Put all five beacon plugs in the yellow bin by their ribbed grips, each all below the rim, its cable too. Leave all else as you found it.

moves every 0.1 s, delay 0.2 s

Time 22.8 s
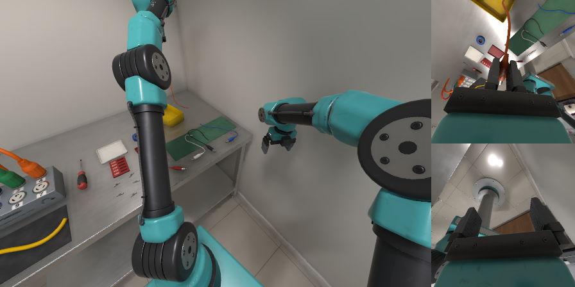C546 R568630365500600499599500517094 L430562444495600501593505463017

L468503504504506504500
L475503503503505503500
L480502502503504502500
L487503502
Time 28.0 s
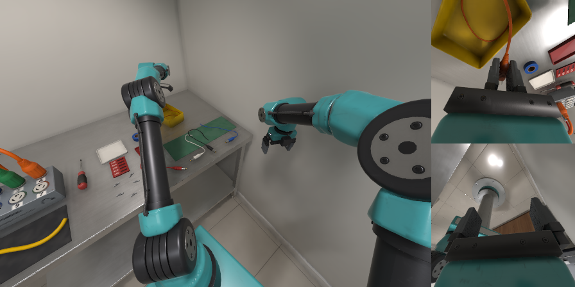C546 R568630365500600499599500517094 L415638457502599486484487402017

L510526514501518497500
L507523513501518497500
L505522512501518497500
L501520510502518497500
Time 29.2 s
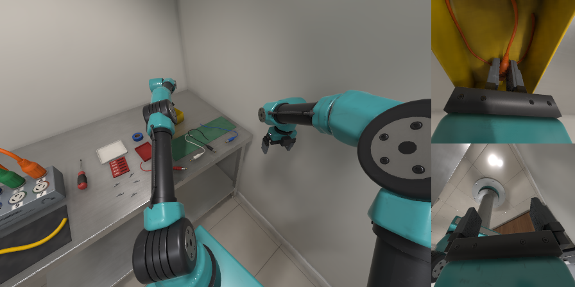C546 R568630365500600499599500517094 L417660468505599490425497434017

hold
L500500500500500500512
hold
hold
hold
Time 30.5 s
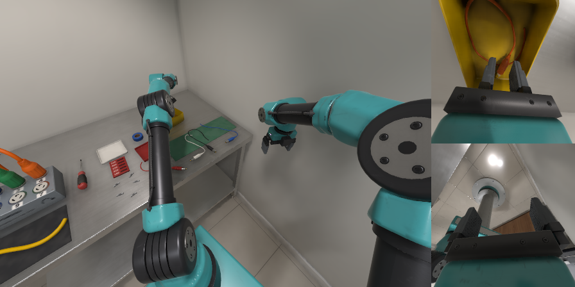C546 R568630365500600499599500517094 L423650463505599489436495424029

L515490487500482502500
L516491487500481502500
L515492486500481502500
L514493486500482502500
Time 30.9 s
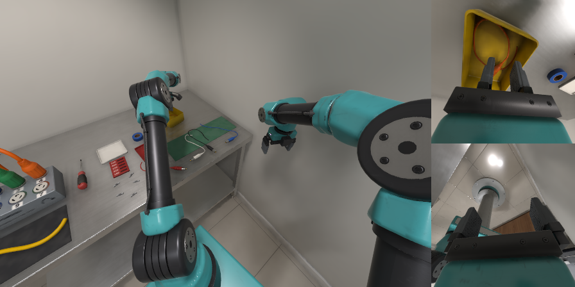C546 R568630365500600499599500517094 L430645457504599490460493409032

L515493486500481502500
L516494486500481502500
L516494485500481502500
L516495485500481501500
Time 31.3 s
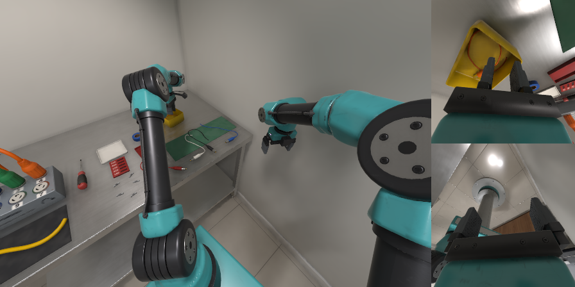C546 R568630365500600499599500517094 L436642451504600492488492401032

L516495486500481501500
L515495486500481502500
L515495486500481502500
L515496486500482501500
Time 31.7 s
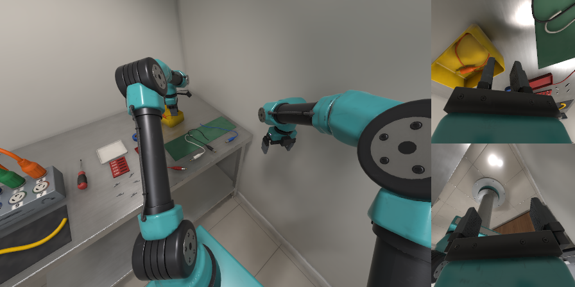C546 R568630365500600499599500517094 L443640445503600493518493402032

L516497485500482501500
L517497485500481501500
L516497485500481501500
L516497485500481501500
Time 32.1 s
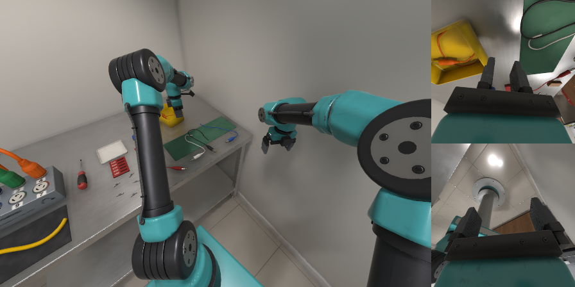C546 R568630365500600499599500517094 L450638438503600494545494411032

L516496485500481501500
L515498486500481501500
L516498486500481501500
L516498485500481501500
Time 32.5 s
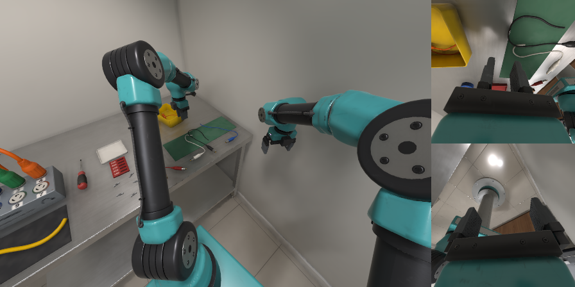C546 R568630365500600499599500517094 L457637432503600495569495428032

L516498485500481501500
L516499486500481501500
L516500485500481501500
L516499485500481500500
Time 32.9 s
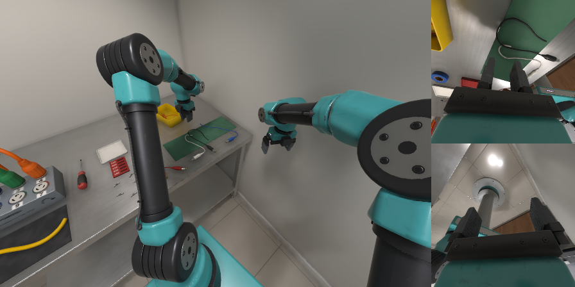C546 R568630365500600499599500517094 L464637425502600496587496451032

L516499485500481500500
L516500485500481501500
L516500485500482501500
L516501485500481500500
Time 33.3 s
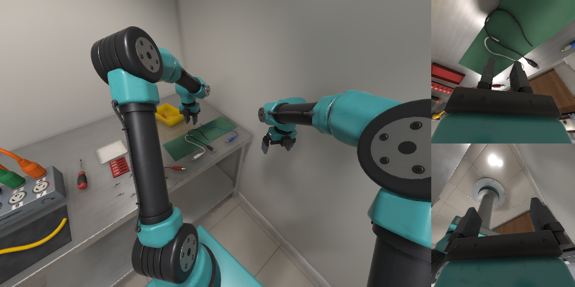C546 R568630365500600499599500517094 L471636419502600497598498478032

L516501485500481500500
L516502485500481501500
L516502486501481501500
L516503485501481500500
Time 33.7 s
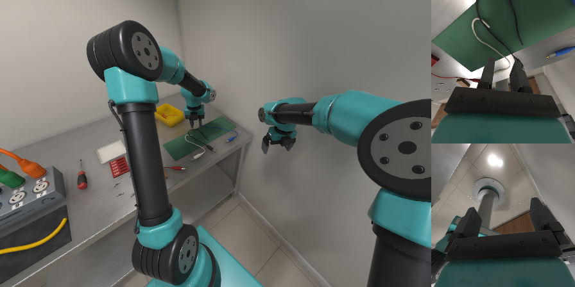C546 R568630365500600499599500517094 L479637412501600498600499507032

L516503485500481500500
L515504486500481500500
L515506485500481501500
L515507486500481501500
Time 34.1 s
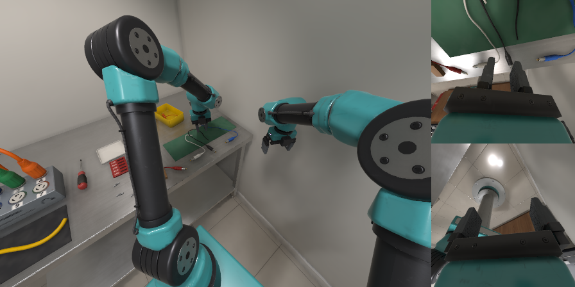C546 R568630365500600499599500517094 L486638405501600499593499536032

L515509487501481500500
L513511487501481500500
L511513489500484500500
L509514492500487500500
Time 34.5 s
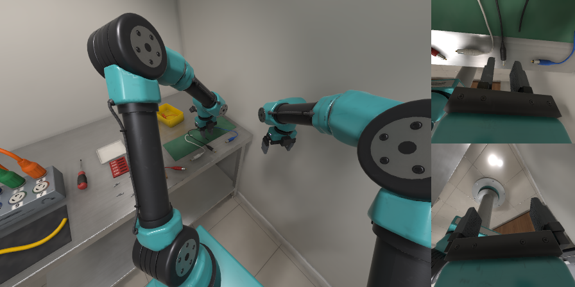C546 R568630365500600499599500517094 L492642399500600500579500561032

L506513494500490500500
L504509497
L502506499500498500500
hold
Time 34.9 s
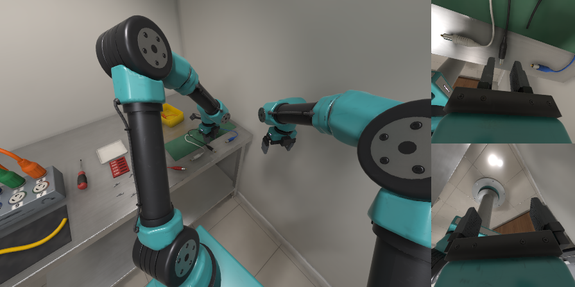C546 R568630365500600499599500517094 L495647397500600500569500572032

hold
hold
L499505500
L499511500
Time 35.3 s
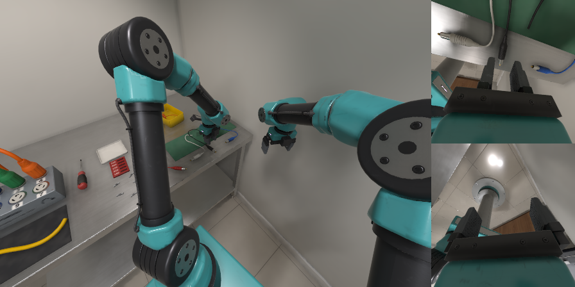C546 R568630365500600499599500517094 L495648397500600500568500573032

L499519500
L499525500
L499526500
L500522499
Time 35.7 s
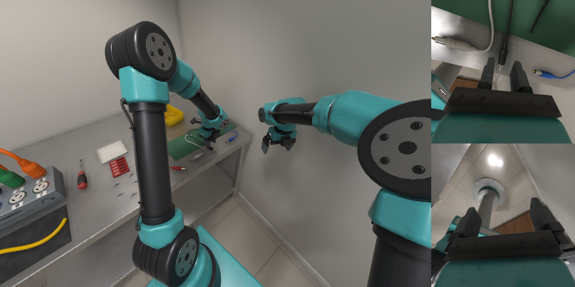C546 R568630365500600499599500517094 L495657397500600500568500573032

L500515500
L500509500
L500504500
hold
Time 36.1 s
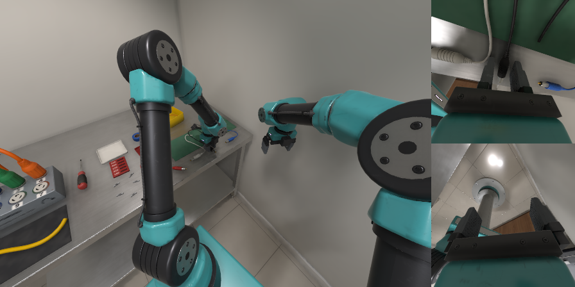C546 R568630365500600499599500517094 L494663397500600500568500573032

hold
L500500500500499499468
hold
L500500500500500500500
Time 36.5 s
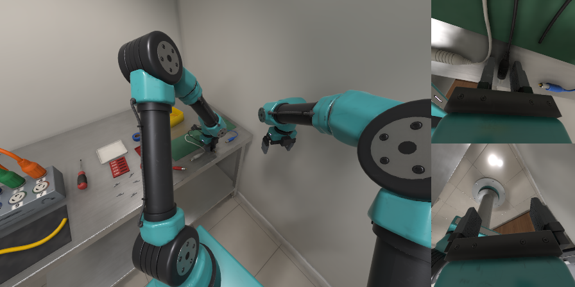C546 R568630365500600499599500517094 L494663397500600500568500573027

hold
hold
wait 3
L500495500
L499490500500501500500
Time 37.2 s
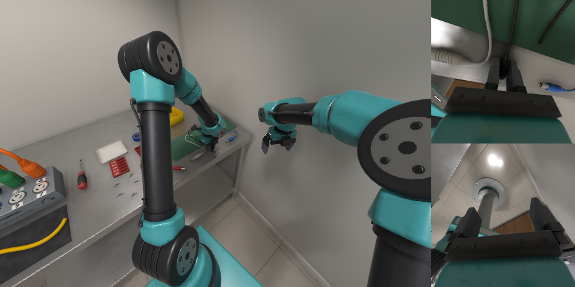C546 R568630365500600499599500517094 L495663397500600500568500573017

L498482501500502500500
L497474502500503500500
L495464502500504500500
L493457502500505500500
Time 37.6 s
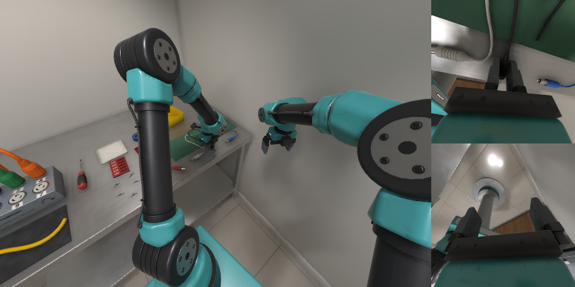C546 R568630365500600499599500517094 L494656397501600500570499571017

L490452504500506501500
L487451506500507501500
L484450507500508500500
L482452508500508500500
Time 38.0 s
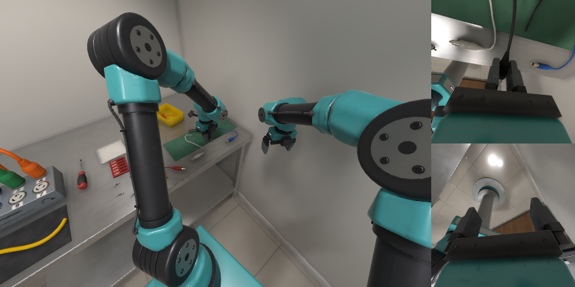C546 R568630365500600499599500517094 L490638398500600501575499566017

L479453509500508501500
L476455511500508501500
L474457513500507500500
L471460515500507500500
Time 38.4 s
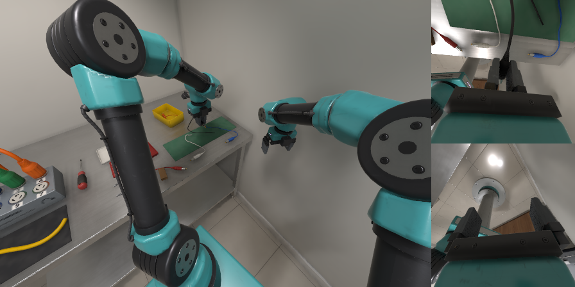C546 R568630365500600499599500517094 L482617402500600501583499556017

L467463517500508501500
L466468519500508501500
L463472521500507501500
L460475523500507500500
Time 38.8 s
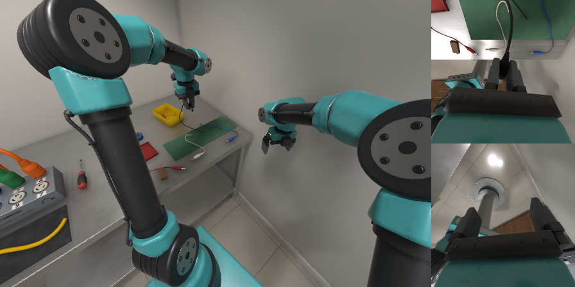C546 R568630365500600499599500517094 L466598410500600501590499544017

L459480525500508500500
L459485527500508501500
L458489529500508501500
L457492530500507501500
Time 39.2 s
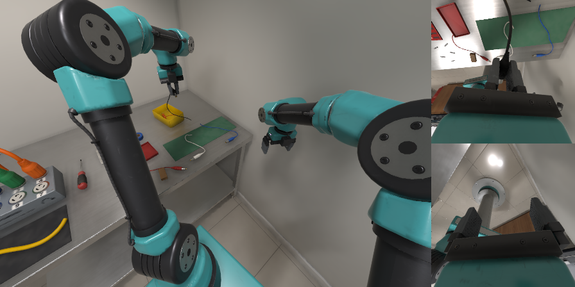C546 R568630365500600499599500517094 L451589419501600501594499535017

L457495531501507501500
L458498532501508501500
L461500532500508500500
L466501531500506500500
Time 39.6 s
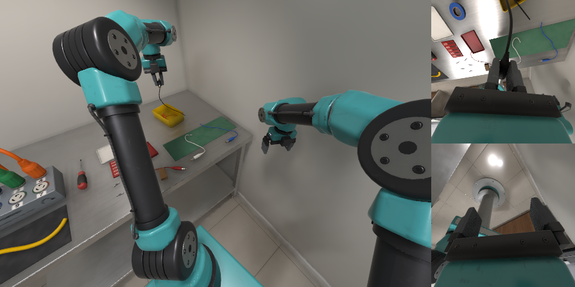C546 R568630365500600499599500517094 L432586433500600501597499523017

L472501526501505501500
L478501521501504501500
L486500515500503501500
L491501510500502500500
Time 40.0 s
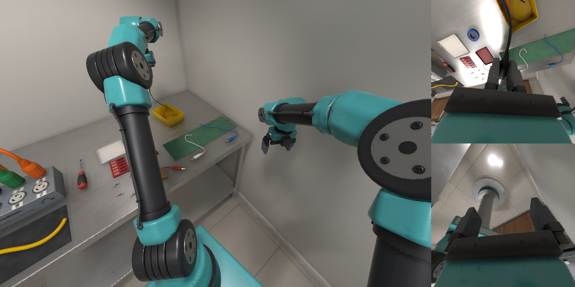C546 R568630365500600499599500517094 L418586445500600502599499514017

L496500504
hold
hold
hold
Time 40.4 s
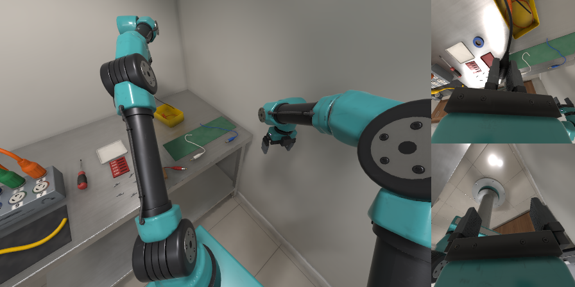C546 R568630365500600499599500517094 L414586448500600502599499512017

hold
hold
hold
hold
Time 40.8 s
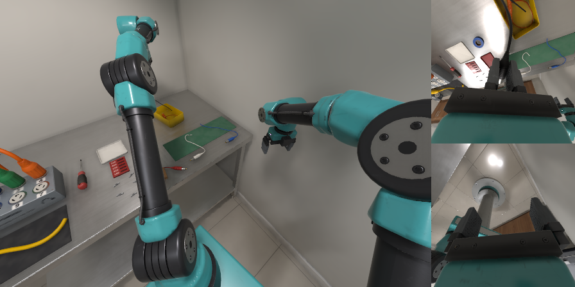C546 R568630365500600499599500517094 L414586448500600502599500512017

hold
hold
hold
hold
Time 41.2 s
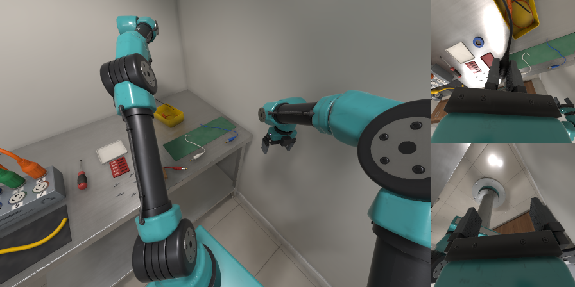C546 R568630365500600499599500517094 L414586448500600502599500512017

hold
hold
hold
L500503499
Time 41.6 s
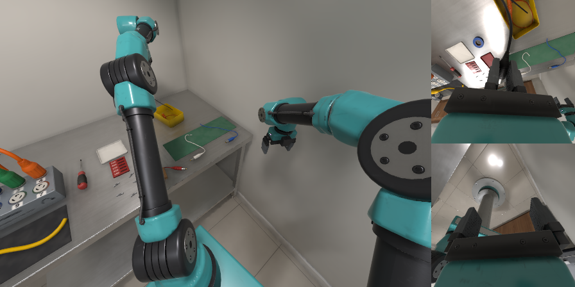C546 R568630365500600499599500517094 L414586448500600502599500512017

L500508497500501501500
L501516495499501501500
L502524493499502501500
L502532493498504502500
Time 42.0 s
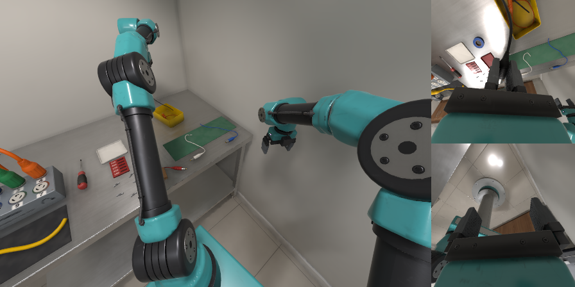C546 R568630365500600499599500517094 L414590447499600501599500511017

L502536493498505503500
L503540497498508503500
L504538500498512502500
L506537504497515502500
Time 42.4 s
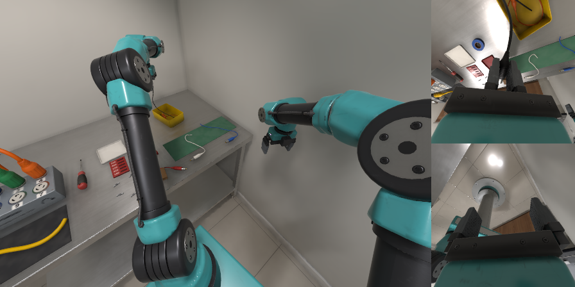C546 R568629365500600499599500517094 L415605445496600498600504502017

L507534507497517503500
L507530508497518502500
L506527508497518501500
L506524509497518501500
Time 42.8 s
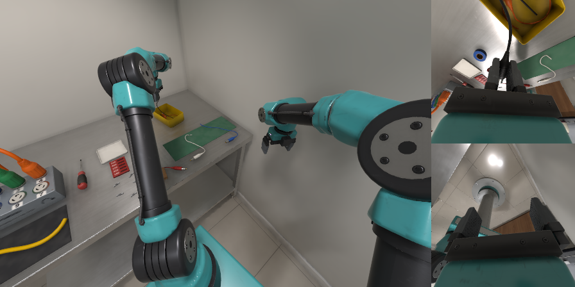C546 R568630365500600499599500517094 L418621447492600495597507477017

L507523509497518501500
L507521509497518501500
L507520509497518501500
L507520509497519500500
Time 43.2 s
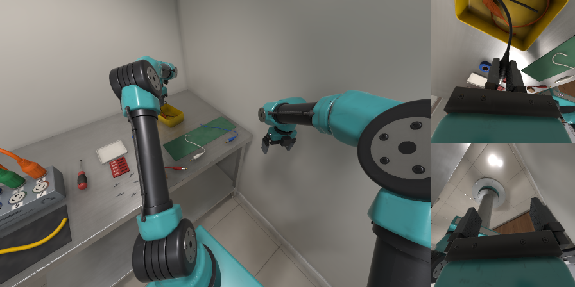C546 R568630365500600499599500517094 L421631451489599493587506451017

L507520508497518500500
L507520508497518500500
L507519508497518500500
L506519507497518500500
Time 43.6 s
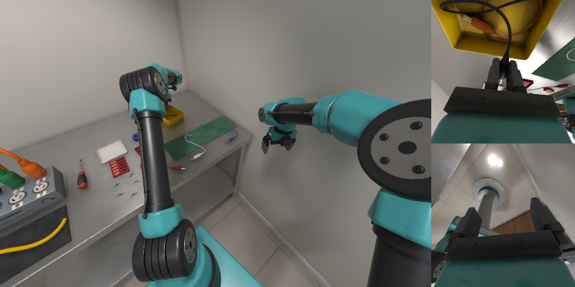C546 R568630365500600499599500517094 L424640455487599492569504428017

L507520507496518500500
L507520507496518500500
L507520506497518499500
L506518505497516499500
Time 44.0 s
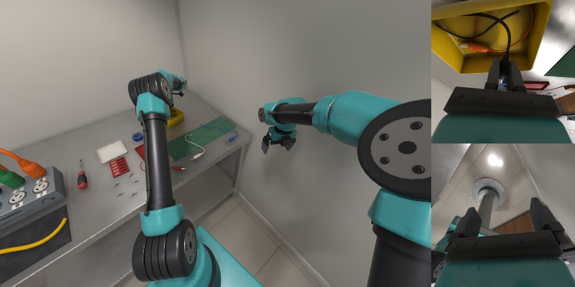C546 R568630365500600499599500517094 L427649458484598490547499412017

L505515505497514500500
L504512503498510500500
L503507502499506499500
hold
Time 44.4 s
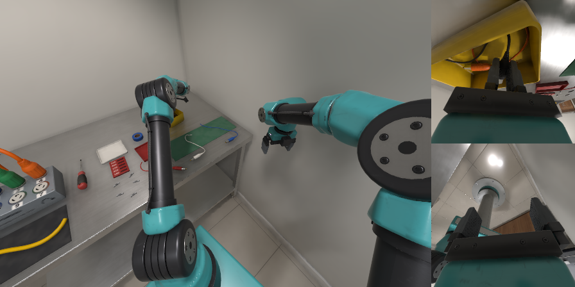C546 R568630365500600499599500517094 L429655460483598490527495404017

L500501500
hold
hold
L500500500500500500512
hold
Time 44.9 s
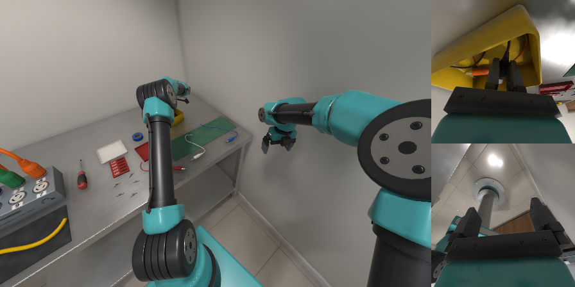C546 R568630365500600499599500517094 L430656460484598490525494403017

hold
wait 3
L501499500
L502494499
L504488499
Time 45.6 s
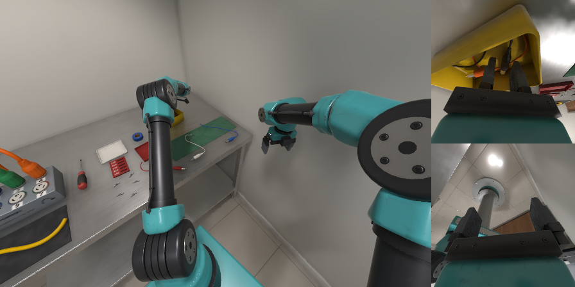C546 R568630365500600499599500517094 L430656460484598490525494403029

L511480497500499500500
L518474493501498500503
L526470489501497499500
L533471485501496498500
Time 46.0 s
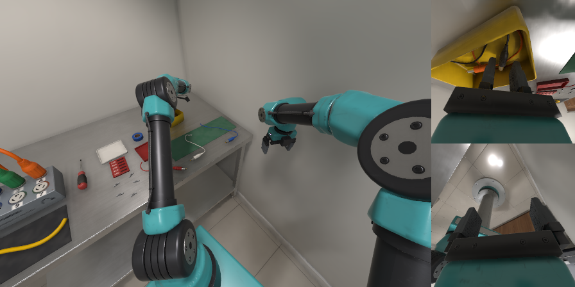C546 R568630365500600499599500517094 L433649459484598490526494404029

L540475482502495498500
L542481480502494499500
L544486479502494498500
L545489478502494498500
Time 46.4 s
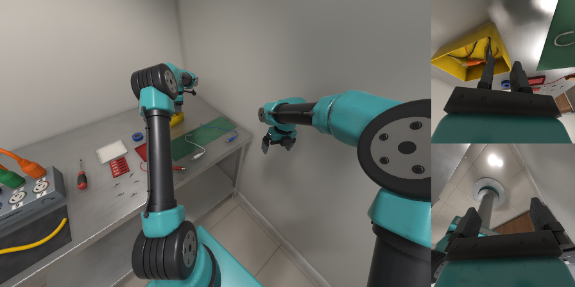C546 R568630365500600499599500517094 L451637451486599492533497406032

L545492478502494498500
L546494478502494498500
L547496477502494497500
L546499477501494497500
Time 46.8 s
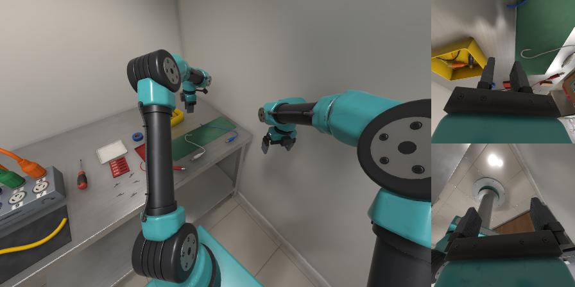C546 R567630365500600499599500517094 L471633441490599495542499409032

L545500477501494498500
L545502477501495498500
L546504477502495497500
L545507477502494497500
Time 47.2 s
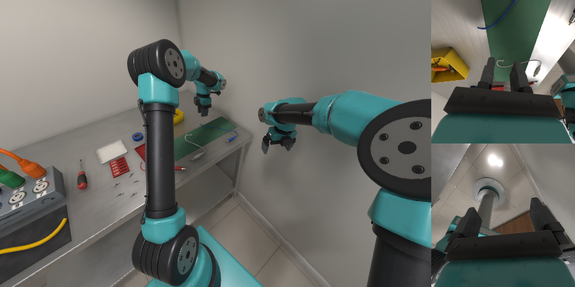C546 R568630365500600499599500517094 L489633432493600496549500413032

L544510477501494498500
L543513479501494498500
L540517480501495497500
L534520483501495497500
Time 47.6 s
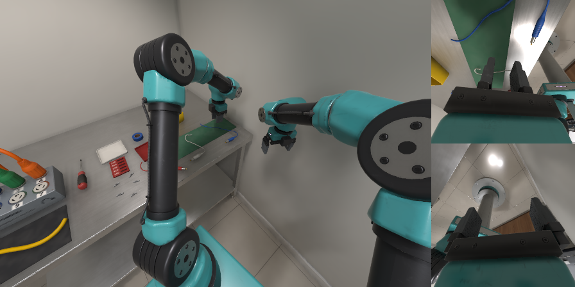C546 R568630365500600499599500517094 L509637422496600498557500418032

L525521487501496498500
L517520491501497499500
L509514495
L504509498
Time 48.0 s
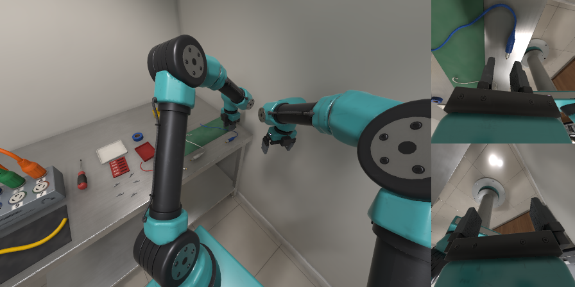C546 R568630365500600499599500517094 L522645415499600500562500422032

L501504500
hold
hold
L500505500
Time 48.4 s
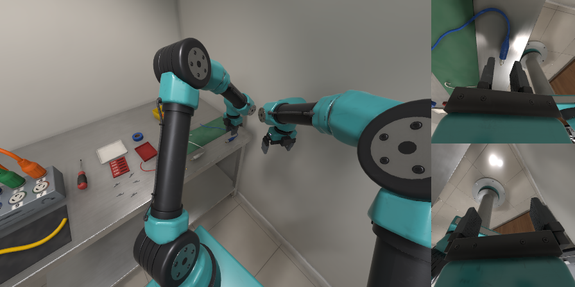C546 R568630365500600499599500517094 L524649414499600500563500422032

L501511500500500499500
L501519499
L501524499500501500500
L501525500500501500500
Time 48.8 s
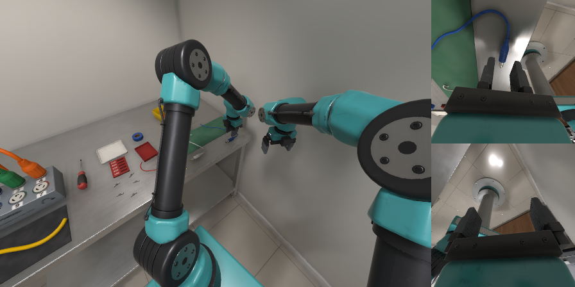C546 R568629365500600499599500517094 L524653414500600500563500422032

L501521500
L500515500
L500509500
hold
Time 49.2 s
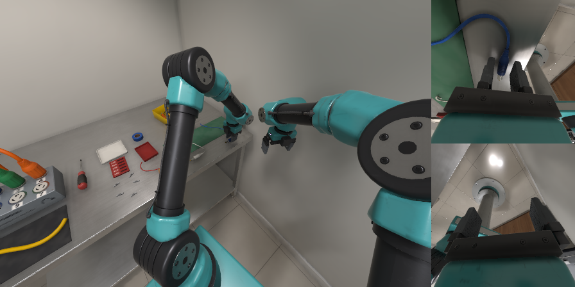C546 R568630365500600499599500517094 L525662414500600500562500422032

L500501500
L500500500500500500468
hold
hold
